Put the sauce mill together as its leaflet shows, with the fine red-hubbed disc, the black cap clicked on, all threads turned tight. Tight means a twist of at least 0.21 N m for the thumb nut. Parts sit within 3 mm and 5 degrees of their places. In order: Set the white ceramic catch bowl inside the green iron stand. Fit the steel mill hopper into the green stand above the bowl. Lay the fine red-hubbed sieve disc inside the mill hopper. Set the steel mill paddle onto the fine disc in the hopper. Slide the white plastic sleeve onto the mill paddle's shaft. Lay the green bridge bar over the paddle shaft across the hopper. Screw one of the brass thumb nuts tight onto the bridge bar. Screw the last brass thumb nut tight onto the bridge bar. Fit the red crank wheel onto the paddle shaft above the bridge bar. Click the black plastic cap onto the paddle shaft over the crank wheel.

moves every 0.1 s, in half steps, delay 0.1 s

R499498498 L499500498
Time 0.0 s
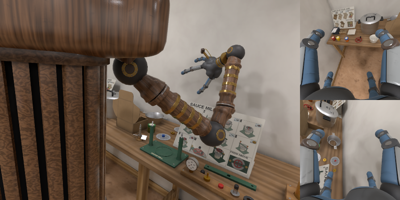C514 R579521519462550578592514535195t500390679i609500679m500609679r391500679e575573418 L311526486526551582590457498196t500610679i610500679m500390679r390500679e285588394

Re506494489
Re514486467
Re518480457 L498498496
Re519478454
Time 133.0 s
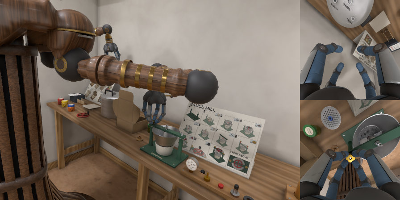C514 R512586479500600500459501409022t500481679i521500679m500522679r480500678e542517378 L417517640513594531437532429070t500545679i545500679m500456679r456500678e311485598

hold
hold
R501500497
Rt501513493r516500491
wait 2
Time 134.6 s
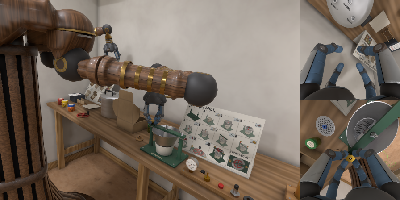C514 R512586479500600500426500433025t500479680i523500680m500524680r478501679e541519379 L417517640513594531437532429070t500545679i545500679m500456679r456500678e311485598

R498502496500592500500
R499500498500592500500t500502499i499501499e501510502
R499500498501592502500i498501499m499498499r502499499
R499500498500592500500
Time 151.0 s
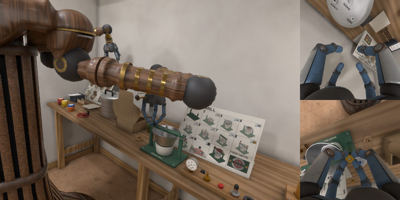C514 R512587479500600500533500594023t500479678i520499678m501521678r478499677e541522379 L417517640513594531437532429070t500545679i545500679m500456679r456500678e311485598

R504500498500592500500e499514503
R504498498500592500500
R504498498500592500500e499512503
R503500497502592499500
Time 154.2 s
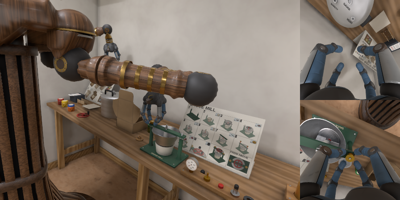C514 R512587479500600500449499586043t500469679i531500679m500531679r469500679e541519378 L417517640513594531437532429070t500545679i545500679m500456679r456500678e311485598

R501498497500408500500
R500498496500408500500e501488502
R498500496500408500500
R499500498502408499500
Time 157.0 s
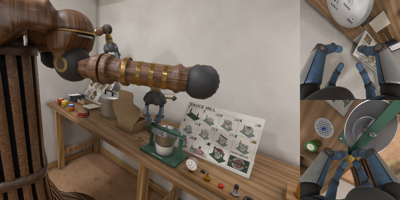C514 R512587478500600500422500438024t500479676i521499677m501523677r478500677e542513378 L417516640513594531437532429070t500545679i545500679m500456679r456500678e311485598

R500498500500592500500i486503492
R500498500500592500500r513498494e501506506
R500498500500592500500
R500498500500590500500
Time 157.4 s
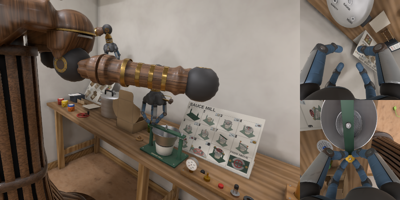C514 R512587478500600500400500504024t500479676i522499677m501523677r478500677e542515378 L417517640513594531437532429070t500545679i545500679m500456679r456500678e311485598

R500498500500590500500e501508502
R500498500500592500500
R500498500500592500500
R500498500500592500500i485504492m497488494r512497494e501508502
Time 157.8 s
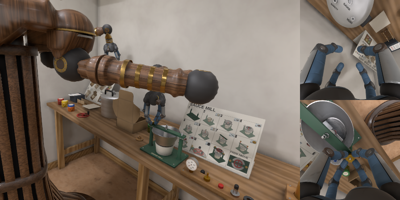C514 R512587478500600500426500568024t500479676i522499677m501523677r478500677e542517378 L417517640513594531437532429070t500545679i545500679m500456679r456500678e311485598

R500498500500592500500
R500498500500592500500
R502498499502592499500e498510505
R502498499502592499500
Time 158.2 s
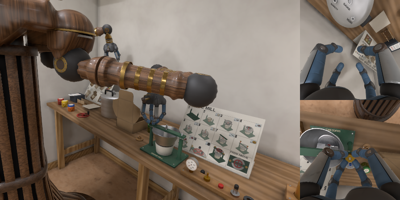C514 R512587478500600500488500599024t500478677i522499677m501522677r478499677e541520378 L417517640513594531437532429070t500545679i545500679m500456679r456500678e311485598

R502498499500592500500
R502498499500592500500e500512504
R502498499500590500500
R502498499500590500500e500510504
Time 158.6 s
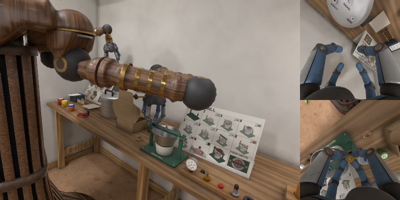C514 R512587479500600500556500583024t500478677i521499677m501522677r478499677e541522379 L417517640513594531437532429070t500545679i545500679m500456679r456500678e311485598

R502498499500592500500
R502498499502592499500t501509496m498490495
R501498497502592499500e497518499
R501498497500592500500
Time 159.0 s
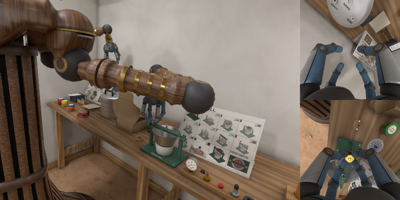C514 R512587479500600500596500527024t500478677i521499677m500522677r477499678e541525379 L417517640513594531437532429070t500545679i545500679m500456679r456500678e311485598

R501498497500592500500e499512503
R501498497502592499500
R501498497502592499500e497516499
R501498497501590502500t501507496i487502492m499490495r512499494
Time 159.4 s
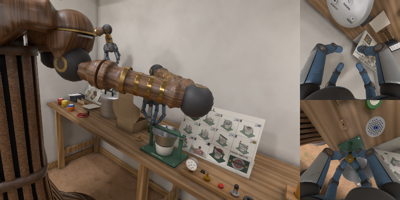C514 R512587479500600500591500458024t500479677i521500677m500523677r477499678e540529379 L417517640513594531437532429070t500545679i545500679m500456679r456500678e311485598

R501498497500572500500t500503498i494501497m500495498r505499498
R501498497500544500500t500499500i501500500m501500500r500499500
R499498498502514499500t500499500m500501500r499500500
R498500496502490499500t500498500i502500500m500502500r499500500e501494497
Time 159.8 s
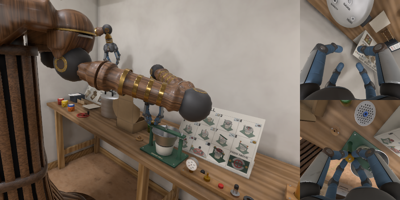C514 R512587479500600500563500422026t500477677i522499677m500524678r476499678e540532379 L417517640513594531437532429070t500545679i545500679m500456679r456500678e311485598

R498500496500460500500t500498500i502500500m500502500r498500500
R499498498500428500500t500496500i504500500m500504500r496500500
R499498498500410500500e504482500
R500500496500408500500t500497500i504500500r497500500
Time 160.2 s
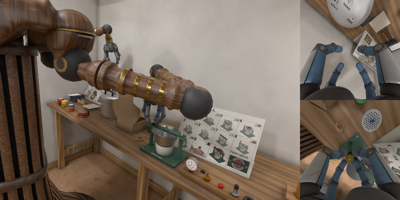C514 R512587479500600500588500452033t500474677i525499677m500526678r473498678e540530379 L417517640513594531437532429070t500545679i545500679m500456679r456500678e311485598

R501500497500408500500t500497501i504500501m500503501r497501500e503480503
R499500498502408499500t500497501i504500501
R499498498502408499500t500497501m500503501
R499498498500408500500t500498501i502500502r499501501e504486498
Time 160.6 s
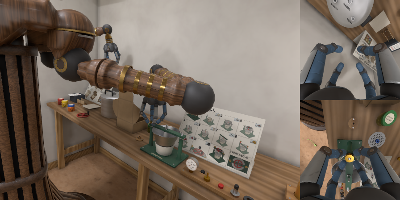C514 R512587479500600501598500522039t500471678i529499678m500529678r470499678e541526379 L417517640513594531437532429070t500545679i545500679m500456679r456500678e311485598

R499498498500408500500i502500501
R501498497500408500500
R500500496500408500500e502486499
R498500496500408500500
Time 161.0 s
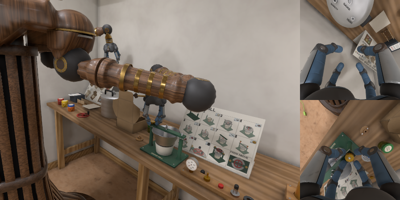C514 R512587479500600500560500580042t500469679i531499679m500531679r469500679e541523378 L417517640513594531437532429070t500545679i545500679m500456679r456500678e311485598

R499500498500408500500r499500500
R499500498500408500500e503486501
R499500498500408500500
R499498498500408500500
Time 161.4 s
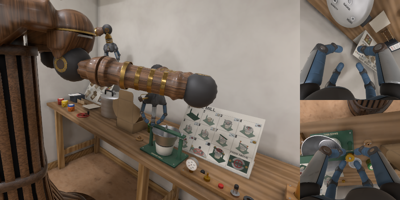C514 R512587479500600500492500600042t500469679i531499679m500531679r469500679e541520378 L417517640513594531437532429070t500545679i545500679m500456679r456500678e311485598

R499498498502408499500e501490502
R504498498502408499500
R513498505503406497500
R521500512505404496500t500504498e502486504
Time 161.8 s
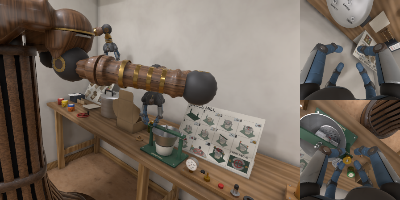C514 R509587475498600498425500566044t500467680i531499679m500531679r460498681e541518378 L416516639513594531437532429070t500545679i545500679m500456679r456500678e312485598

R526500519506402495500r510502497e502482504
R527498530507398497500r517503495e503484507
R507502516502396499500t500499500r510502497e501490513
R496498500503400497500t500498501r502500500e500490500
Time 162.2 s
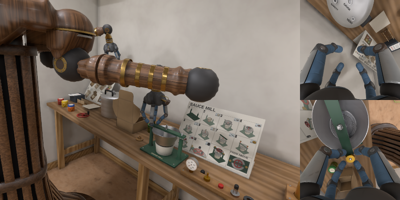C514 R513587479499600499400499509040t500472677i532499679m500531679r470500678e542515379 L418517640513594531437532429070t500545679i545500679m500456679r456500678e312485598

R494496492503404497500r498500501
R498496492504406498500i496495499
R503498497502406499500i495494498r499500500e501492497
R504498500502406499500i495493499
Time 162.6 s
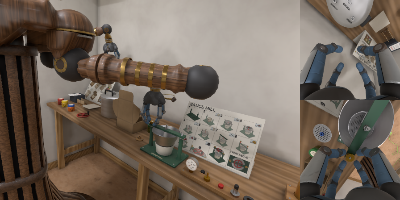C514 R511587478500600500420500440042t500469678i533509679m500531679r469500679e542514379 L416516639513594531437532429070t500545679i545500679m500456679r456500678e311485598

R506498504502406499500i497489499
R505498502502406499500i498488500e500492500
R498498496502408499500t500501500i498496500m500498500r502500500
R497498493501424497500t500504500i497499500m500495500r504500500
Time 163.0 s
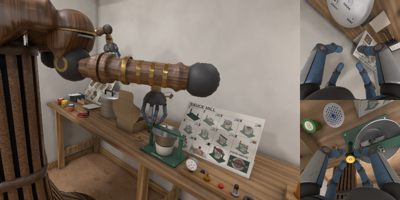C514 R512587479500600500479500402042t500469678i529500678m500531679r469500679e542512379 L417517640513594531437532429070t500545679i545500679m500456679r456500678e311485598

R498500495500446500500i496501500
R501500497500470500500t500504500m500495500r505500500e501494506
R501500497t500504500i496501500m500495500r505500500
Rt500504500i496500500m500495500r505500500
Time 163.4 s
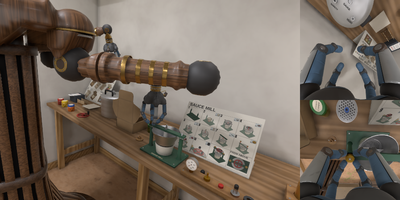C514 R512587479500600500514500401032t500474678i526500678m500526679r474500679e542510379 L417517640513594531437532429070t500545679i545500679m500456679r456500678e311485598

Rt500504500m500495500r505500500
Rt500504500i496500500m500498500r500499500
R499500498500508500500t500504501i496500501m500500499
R499500498500530500500t500499500i496500500m500501499
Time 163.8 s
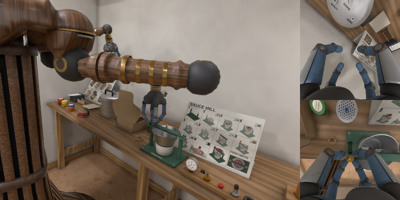C514 R512587479500600500513500401025t500478679i522500679m500523679r476500679e542510379 L417517640513594531437532429070t500545679i545500679m500456679r456500678e311485598

R499500498500552500500t500503498i496500498m499494497r506500497
R499500498500574500500t500512493i484501490m499480490r519500490e502506499
R498500496501588502500t500520488i473501482m499469482r531500482
R498498496500594500500t500522487i468501478m499465478r534500479
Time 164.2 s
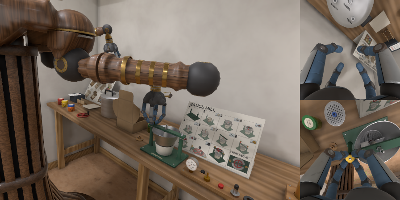C514 R512587479500600500468500405022t500480678i520499678m501522678r478500678e542511379 L417517640513594531437532429070t500545679i545500679m500456679r456500678e311485598

R499498498500594500500e501504502
R499498498500592500500t500521487
R499498498500594500500r532500479
R499498498500594500500
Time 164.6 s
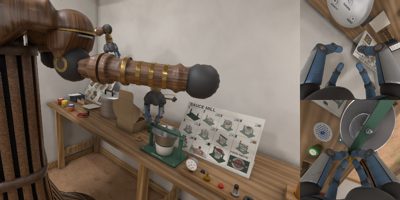C514 R512587478500600500413500450021t500480678i520498678m501521678r479500678e542513378 L417517640513594531437532429070t500545679i545500679m500456679r456500678e311485598

R500498500500594500500e501506506
R500498500500594500500
R500498500500592500500
R500498500500592500500e501508502
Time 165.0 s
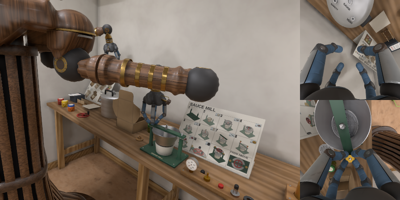C514 R512587478500600500402500520021t500480678i520498678m502521678r479500678e542515378 L417517640513594531437532429070t500545679i545500679m500456679r456500678e311485598

R500498500500594500500
R500498500500594500500
R500498500500588500500
R500498500500572500500e501504502
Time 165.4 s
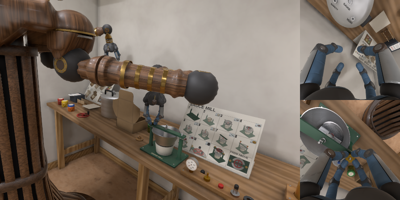C514 R512587478500600500439500579021t500480678i520498678m502521678r479500678e541518378 L417517640513594531437532429070t500545679i545500679m500456679r456500678e311485598

R500498500502560499500i469503479
R501498502502556499500
R501498502500556500500
R501498502500556500500
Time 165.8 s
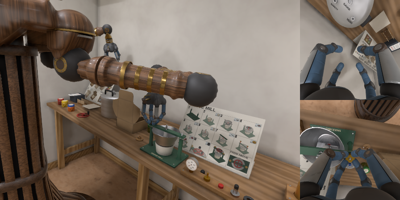C514 R512587478500600500482500598021t500480678i520498678m502521678r479500678e541519378 L417517640513594531437532429070t500545679i545500679m500456679r456500678e311485598

R501498502500556500500e501506502
R502498499502556499500
R502498499502556499500
R502496499500556500500t501522486i470504479m497467478r531499479e501508502
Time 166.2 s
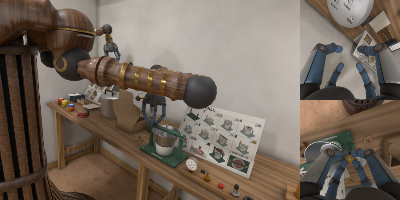C514 R512587478500600500525500597021t500480678i520498678m502521678r479500678e541521378 L417517640513594531437532429070t500545679i545500679m500456679r456500678e311485598

R503496501500556500500
R503496501500556500500e502504499
R502496499502556499500
R502496499502556499500
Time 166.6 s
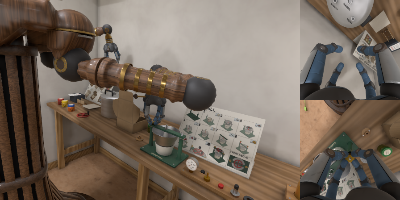C514 R512587478500600500564500577021t500480678i520498678m501520678r479499678e541523379 L417517640513594531437532429070t500545679i545500679m500456679r456500678e311485598

R502496499500556500500
R502496499500556500500e501504502
R502496499502556499500
R502496499502558499500
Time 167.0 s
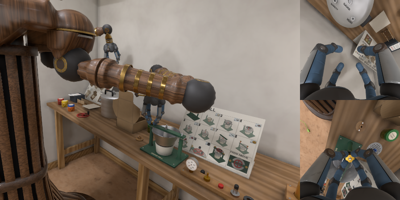C514 R512587478500600500590500544021t500480678i520497678m503520678r479501678e541524379 L417517640513594531437532429070t500545679i545500679m500456679r456500678e311485598

R502496499500558500500t501522486i469506479m495467478r531497479
R502496499500556500500t501522486e500508504
R502496499502556499500t501522486i469506479
R502496499502558499500t501522486e499506503
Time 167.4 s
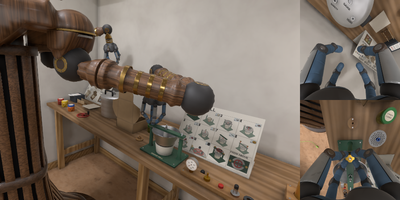C514 R512587478500600500600500502021t500480678i520497678m503520678r479500678e541527379 L417517640513594531437532429070t500545679i545500679m500456679r456500678e311485598

R502496499500558500500t501522486
R502496499500556500500t501522486i470507479r531496479
R502496499502556499500t502522486m494467478
R502496499502558499500t502522486m493467478e499504503
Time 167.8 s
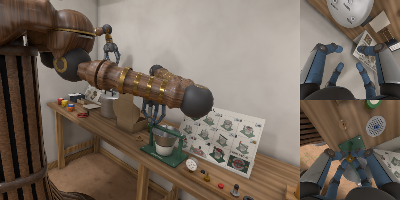C514 R512587478500600500592500460021t500480678i520497678m504520678r479501678e540529379 L417517640513594531437532429070t500545679i545500679m500456679r456500678e311485598

R502496499500558500500t502522487
R502496499500558500500t502522487i469509480m491467478r531494480
R504496498502550499500t502522486r531491479
R504496498502528499500t502522486i470513480m487467478r531488479
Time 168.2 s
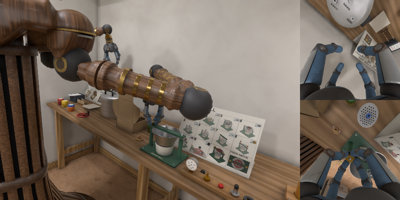C514 R512587479500600500567500426021t500480678i519494677m507520678r479505678e540531379 L417517640513594531437532429070t500545679i545500679m500456679r456500678e311485598

R501496497500510500500t502522486i473515481r533486478
Rt502522486i473517481m486468478r534485477
Rt502522486i473518481m485468478r534484477
Rt501513492i482507489m495479488r523494487
Rt500502499i497502499m498496499r504498499
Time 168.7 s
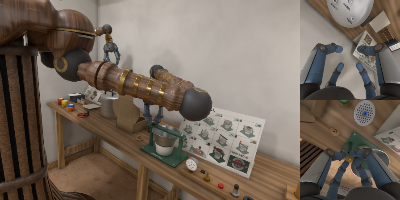C514 R512587479500600500562500422020t500480678i518493677m507520677r478505678e540532380 L417517640513594531437532429070t500545679i545500679m500456679r456500678e311485598

Rt500499500i501500500m500501500r499500500
Rt500499500i501501500m499502500r498499500
Rt500499499i502501499m499502499r498499499
Rt500498499i502501499m499502499r498499499
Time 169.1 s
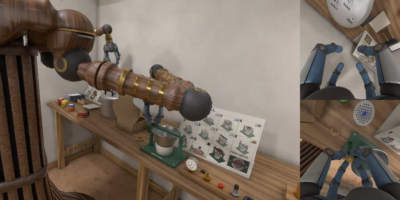C514 R512587479500600500561500421024t500478679i520491678m508522678r475506679e540532379 L417517640513594531437532429070t500545679i545500679m500456679r456500678e311485598

Rt500492500i510504500m497508500r493497500
Rt500491500i511506501m495508501r492495500
Rt500494501i509506502m495507502r495496501
Rm496504501r498497500
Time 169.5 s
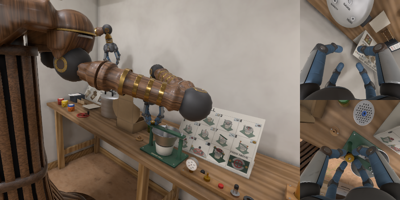C514 R512587479500600500561500421039t500470678i529496677m504528678r469503678e540532379 L417517640513594531437532429070t500545679i545500679m500456679r456500678e311485598

Ri501502501
hold
Ri500501500
Rm499500500
hold
R499494498
R499484498
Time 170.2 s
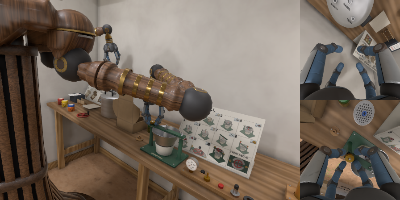C514 R512587479500600500561500421042t500469679i531500679m500531679r468501678e540532379 L417517640513594531437532429070t500545679i545500679m500456679r456500678e311485598

R502470499e505480506
R505456506e512444508
R514448522500498500500e515422524
R533450549500494500500e515436544
